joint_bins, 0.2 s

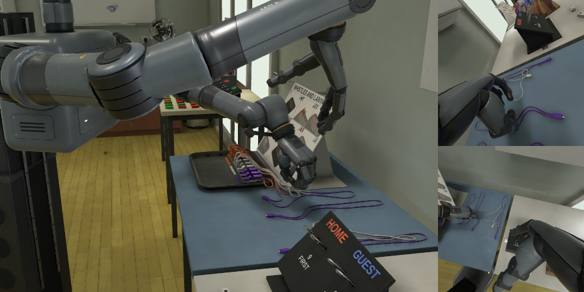R joints 80 49 -44 57 -88 107 -152, 589 -137 385, -62 24 -75, 78 15 -61, 96, tips 17 -13 122, 29 106 123, 6 107 125, -18 107 121. L joints 32 59 -47 110 52 -50 11, 592 178 87, 7 5 -100, -76 65 -2, 8, tips 17 -29 107, 25 -64 109, 6 -44 75, -13 -40 66. Torso joints 657. Base. Camera 597 -975 558, -18 94 -30, 98 18 -1

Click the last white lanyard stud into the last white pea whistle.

128 128 128 128 128 128 128 255 128 128 128 128 128 128 128 128 128 128 128 128 160 105 121 85 199 117 65 22 128 128 128 128 128 128 128 128 128 128 128 128 128 128 128 128
